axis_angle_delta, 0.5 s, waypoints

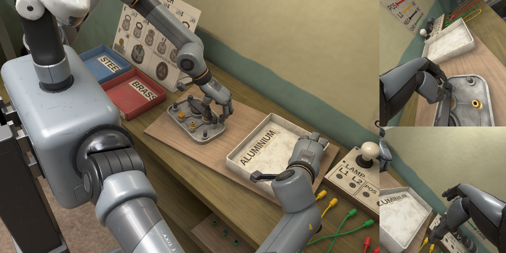R 540 -289 196, 49 19 -85, 73 45 52, 96, tips 17 -13 122, 29 106 123, 6 107 125, -18 107 121. L 524 64 70, -1 1 -100, -62 78 2, 24, tips 16 -25 123, 25 -67 125, 6 -65 124, -13 -40 63. Camera -60 -655 969, 39 58 -72, 84 -54 2

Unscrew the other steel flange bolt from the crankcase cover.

right position: 0.0 0.0 0.0; thumb: 0.0 0.0 0.0; index: 0.0 0.0 0.0; middle: 0.0 0.0 0.0; ring: 0.0 0.0 0.0
left position: 0.0 -0.3 0.4; rotation: -0.02 0.00 -1.00 16.4; gripper: 2.4; thumb: 0.0 0.0 0.0; index: 0.1 -0.1 0.0; middle: 0.0 -0.2 0.0; ring: 0.0 0.0 0.3
